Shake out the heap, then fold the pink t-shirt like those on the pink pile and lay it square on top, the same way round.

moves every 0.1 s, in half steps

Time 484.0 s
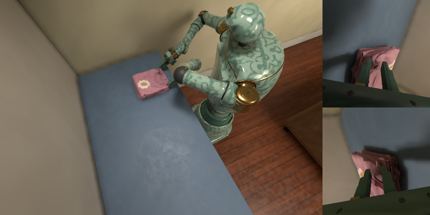C563 R496726453423553465548585522022e580675528 L514725414423553465452415478022e527658379

R508498504 L510498504e502510500
hold
R502498500
L500500500
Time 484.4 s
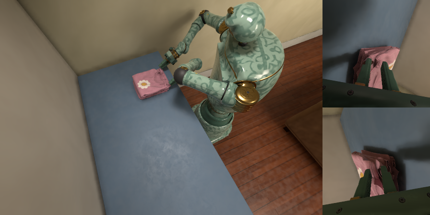C563 R497726454423553465548585522022e581675528 L515725415423553465452415478022e527659379

hold
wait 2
R504498500502500498500 L506498502500500498500
R510498502502500496500 L510498504502500496500
R516496507502500492500 L514498504504500494500
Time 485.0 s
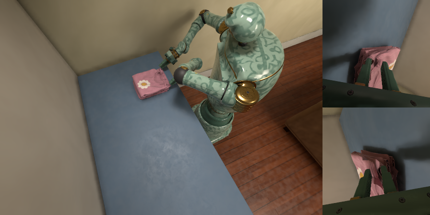C563 R498726454423554465549584523022e581674529 L516725415423554465451416478022e527659379

R518498509502500492500 L516496507504500492500
R518496507504500492500 L518496507504500492500
R518496507504500492500 L518498507504500492500
R518496507504500490500 L518498507504500492500
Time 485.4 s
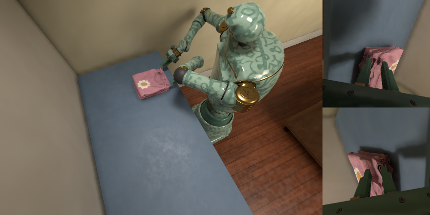C563 R501725456427559467554580525022e582671530 L519724417426559467446419475022e527658379

R518498507504500490500 L518496509502500490500
R516498507502500492500 L516496507502500492500
R512498504502500494500 L512498504502500494500
R506498502 L508498502
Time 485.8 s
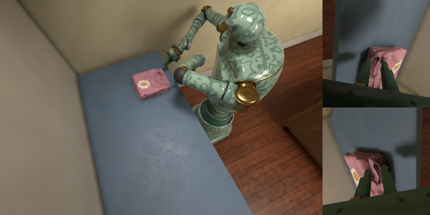C563 R504725457430564468558577527022e583668531 L522724418430564468442423474022e527658379

R502498500
hold
L500500500
R500500500500500500506
R498498496500500502500
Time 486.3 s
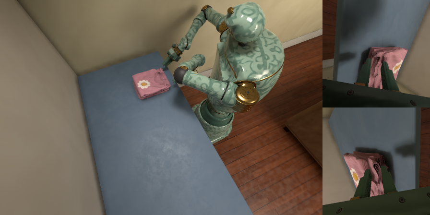C563 R504725457431565468559576527028e583668531 L523724418430564468442423474022e527658379

R492496492498500504500
R486492488496500506500
R482492485496500508500
R481492481496498508500
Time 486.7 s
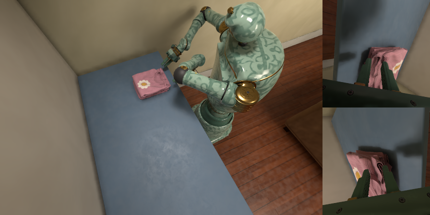C563 R502724455428561467556579525028e582670530 L523724418430564468442423474022e527658379

R479494481496498510500e482510491
R477494483496500510500
R477496483496500510500
R476500485498500508500
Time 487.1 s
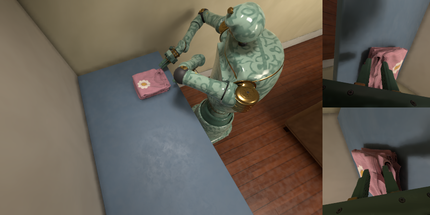C563 R497723452425556465550583523028e578673528 L523724418430564468442423474022e527658379

R476504487
R476510487500500502500
R476514489500500502500
R476512489
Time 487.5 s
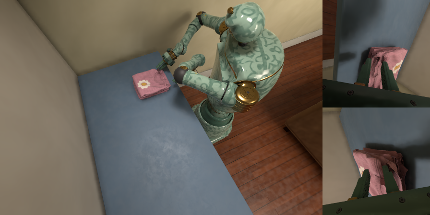C563 R492725449423553464548585523028e574676526 L523724418430564468442423474022e527658379

R476508489
R476504487
R478502489
R484498491
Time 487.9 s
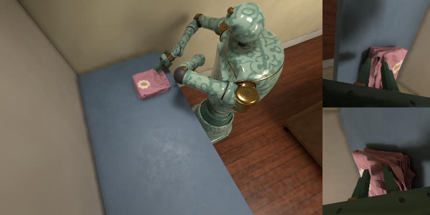C563 R487726447423553464548585523028e570678523 L523724418430564468442423474022e527658379

R488498496
hold
R498500498498500502500
hold
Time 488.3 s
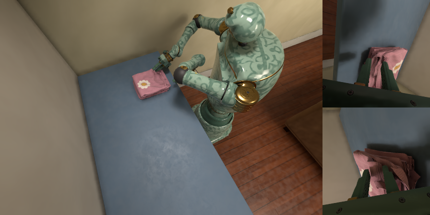C563 R485726446423553464548585522028e569678522 L523724418430564468442423474022e527658379

hold
hold
R500498500504502492503
R498498500509502484504
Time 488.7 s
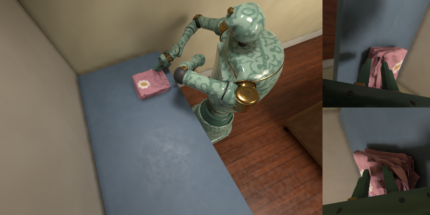C563 R485726446424554465549584523031e569678522 L523724418430564468442423474022e527658379

R496498498511502478500
R494500498513500474500
R496502498513500472500
R498502498513500472500
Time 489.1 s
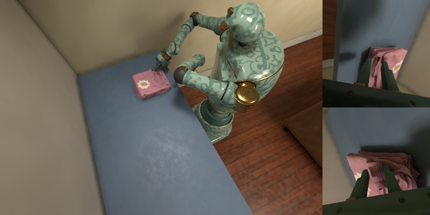C563 R484726446434569470563572529032e561672520 L523724418430564468442423474022e527658379

R500502498511500474500
R498502500511500474500
R498504498511500474500
R498502498511500476500e465472479
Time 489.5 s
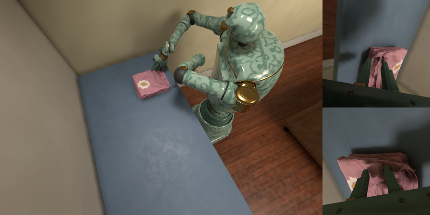C563 R484727446448582476574557534032e554667516 L523724418430564468442423474022e527658379

R500502498509500482500
R500500500506500488493
R504502500
R506502502500502498492
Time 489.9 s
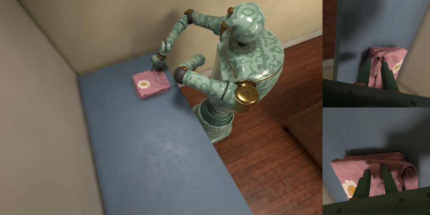C563 R484728446456588480579548537025e550664514 L523724418430564468442423474022e527658379

R508504502
R508504504500500500492
R510504502500500500491
R510504502
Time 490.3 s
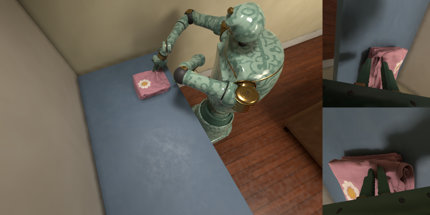C563 R485729446456588480580548536007e551665514 L522724418430564468442423474022e527658379

R508502502
R504502502
hold
hold
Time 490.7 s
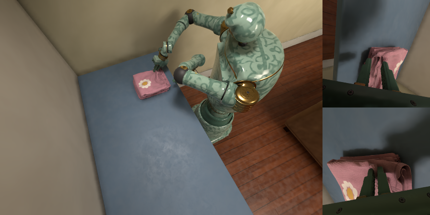C563 R486729447456588480580548536007e552665515 L522724418430564468442423474022e527658379

R502498500
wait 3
R502498500500498504500
R502498500498498506500
R504496502496500510500
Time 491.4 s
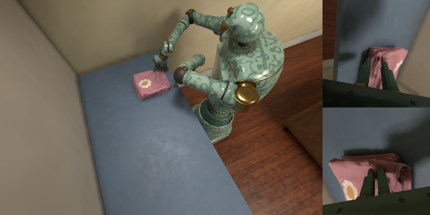C563 R486729447453586479578551536007e553665516 L523724418430564468442423474022e527658379

R506496502494500514500
R508496502491500516500
R510494502491500518500
R510494502491500520500
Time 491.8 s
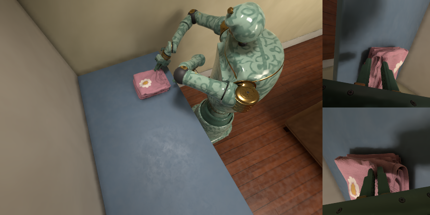C563 R488728447444579474571562533007e558668519 L522724418430564468442423474022e527658379

R510496502491498520500
R510496504491498520500
R510496504491500520500
R510496502491500518500
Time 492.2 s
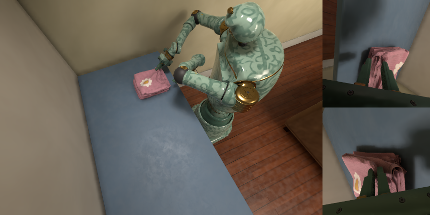C563 R490727448434568470562573529007e565671523 L523724418430564468442423474022e527658379

R510498504493500516500
R508498502496500512500
R506498502496500510500
hold
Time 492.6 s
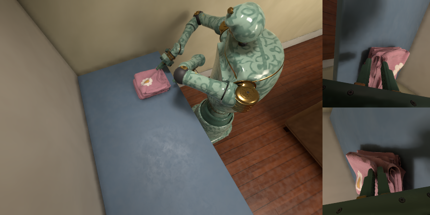C563 R491727449429562467556579526007e569674524 L523724418430564468442423474022e527658379

hold
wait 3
R502498500500500500515
R500498500498500502500
R500498498498500504500
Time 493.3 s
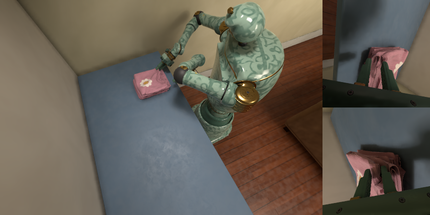C563 R491727449428561467555579526022e570674525 L523724418430564468442423474022e527658379

R500498498
R500498498498500502500
R500498498498500502500
R504498500
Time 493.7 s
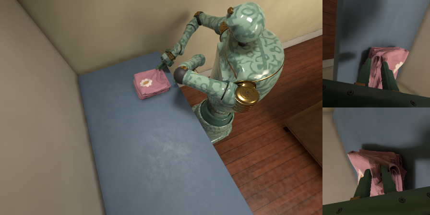C563 R491727448427559466554581525022e571675525 L523724418430564468442423474022e527658379

R510498502500500502500
R514498506500502504500
R518496507
R522496509498500502500
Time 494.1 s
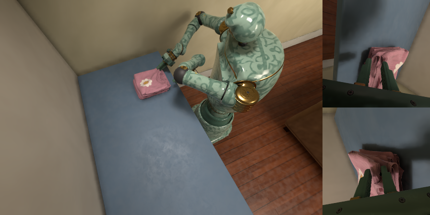C563 R493727449426558466553582524022e573675526 L523724418430564468442423474022e527658379

R522494509
R522494511500500502500
R522494509500500502500
R524494511500500500500
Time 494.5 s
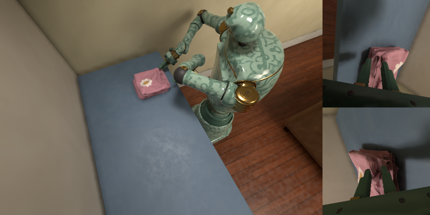C563 R498726452425557466552582523022e578673528 L523724418430564468442423474022e527658379

R524492511502500496500
R524492511
R522492509502500494500
R520490509
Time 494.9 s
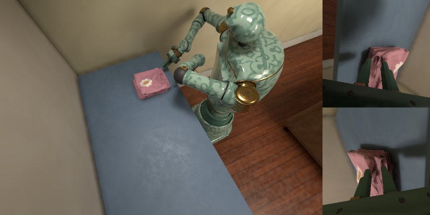C563 R502724454427559467554581524022e581670530 L523724418430564468442423474022e527658379

R518490509502500496500
R514492506502500496500
R510494504
hold
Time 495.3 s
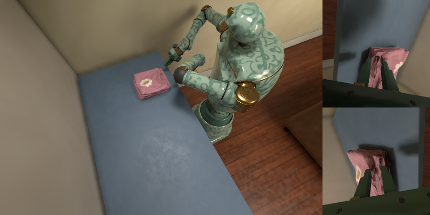C563 R505722455428561467556579525022e583668531 L523724418430564468442423474022e527658379

hold
hold
L496496498502500500478
L492490496502500498500e490502486
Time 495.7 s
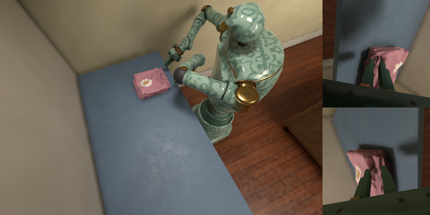C563 R505722455428562467556579525022e584668531 L522723418430564468442423473000e527658379

L484486493502500496500e487502478
L480484493502500496500e485500473
L474482491502500496500
L472484491502500494500
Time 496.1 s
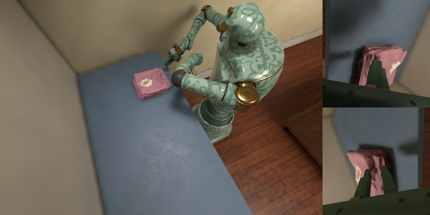C563 R505722455428561467556579525022e584668531 L517720416432567469439426472000e524658374

L470488489502498494500
L470494489502498496500
L468498489502500496500
L466500489502500496500e487504470
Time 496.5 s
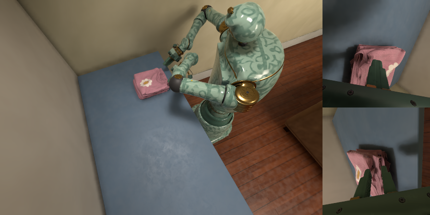C563 R505722455428561467556579525022e584668531 L511719414435570470436429471000e521660367

L464502489502500494500e489504470
L464502489502500494500e491514468
L466504491504500496500e493522468
L470508491504500496500
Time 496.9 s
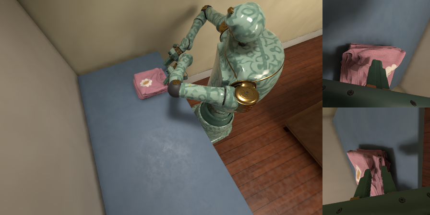C563 R505722455428562467556579525022e584668531 L503720413438573472434432469000e519662361

L474514491
L480520493500500498500
L490524496
L496526498
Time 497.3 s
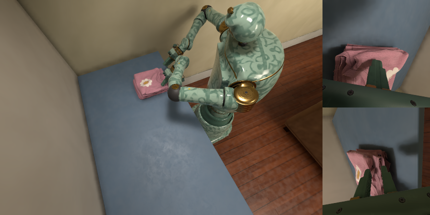C563 R505722455428562467556579525022e584668531 L500724411439574472433433469000e519667357

L500522500
L502516500
hold
L502502500
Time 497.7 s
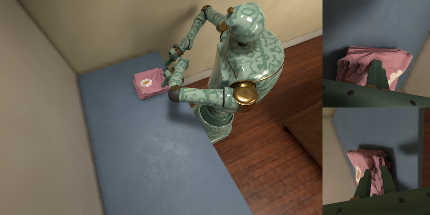C563 R505722455428562467556579525022e584668531 L500727411439574472433433469000e519670357

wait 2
L502502500
L504504500500502500500
L506504502
L508502502
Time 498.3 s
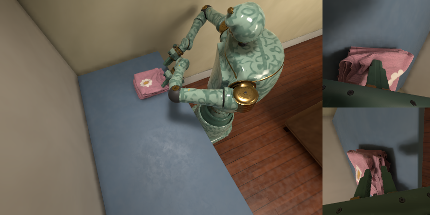C563 R505722455428562467556579525022e584668531 L500728412439574472433433469000e520670358

L508500502
L508500502
L510500502
L510500500
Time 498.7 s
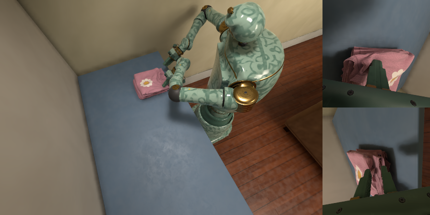C563 R505722455428562467556579525022e584668531 L502728412439574472433433469000e520670358

L510498500
L508500500
hold
hold
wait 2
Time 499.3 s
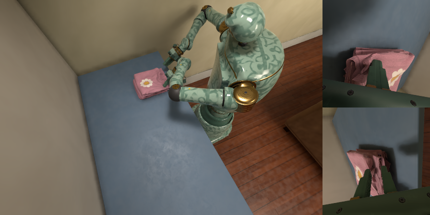C563 R505722455428562467556579525022e584668531 L503728412439574472433433469000e520669359

R502494500 L502490500
R502490502500500498500 L502482500
R504484502502500496500 L500470500
R504480500 L500462498e494476498
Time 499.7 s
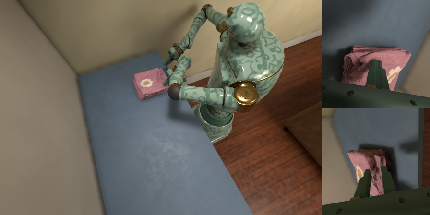C563 R506720456429563468557578526022e584667532 L503724412439574473432433469000e519667359

R504476500502500496500 L502456498500500498500
R502472500502500494500 L502452498
R502470500502500494500 L506450494500498496500
R502470498504498494500 L510450490502498496500
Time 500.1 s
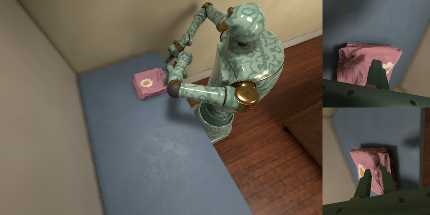C563 R506715456432566469560575527022e583664532 L504714411441576473431435469000e518659358

R502468498504500492500 L516452487502500494500
R504466496504500492500 L519454485502500494500e494458488
R504468496502500492500 L521458483502500494500e495460484
R502470498502500492540 L521460481502500496540e497460484
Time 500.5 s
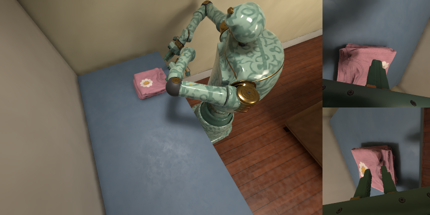C563 R507708455436571470564571529027e582661532 L508705408443578475428438468000e516650355

R500472498502500494540 L521464479502498494540e497462480
R502474498504500494540 L521468477502498494540e497466478
R502476498504500494540 L523470473502498492540
R502476498502500494527 L523472471502500492540
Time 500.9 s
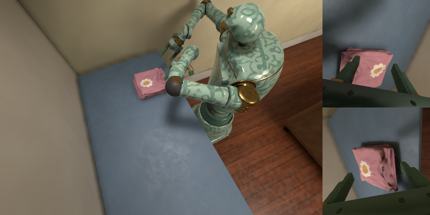C563 R507703455439574472567567531110e580659532 L513698403447581476426442466080e516642350

R502478496502500494500 L525474469502500492540
R504480496502500494500e490482500 L525476465502500494500
R504480496502500496500 L527478461502498492500
R502480498502500496500 L527480459502498492500
